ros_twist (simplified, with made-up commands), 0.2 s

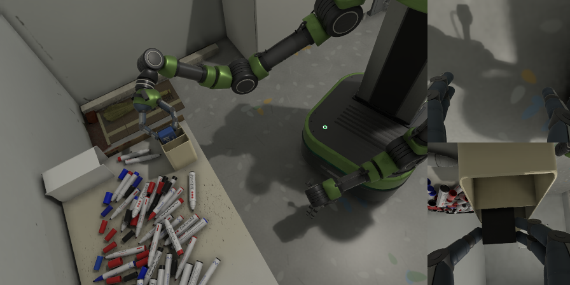R 727 -388 685, 26 89 -38, -96 27 -2, 43, tips 0 -30 145, 12 30 147, -12 30 146. L 377 28 66, 0 0 -100, -100 0 0, 126, tips 0 75 145, 12 -74 147, -12 -74 147. Camera 917 184 1478, -28 -45 -85, -69 71 -15

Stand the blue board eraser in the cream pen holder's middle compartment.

right_twist: {linear: {x: 0.000, y: 0.001, z: -0.039}, angular: {x: 0.01, y: 0.00, z: 0.00}}
right_gripper: {position: 0.028}
right_thumb: {thumb_x: 0.000, thumb_y: 0.000, thumb_z: 0.000}
right_index: {index_x: 0.000, index_y: 0.000, index_z: 0.000}
right_middle: {middle_x: 0.000, middle_y: 0.000, middle_z: 0.000}
left_twist: {linear: {x: 0.000, y: 0.000, z: 0.000}, angular: {x: 0.00, y: 0.00, z: 0.00}}
left_gripper: {position: 0.126}
left_thumb: {thumb_x: 0.000, thumb_y: 0.000, thumb_z: 0.000}
left_index: {index_x: 0.000, index_y: 0.000, index_z: 0.000}
left_middle: {middle_x: 0.000, middle_y: 0.000, middle_z: 0.000}
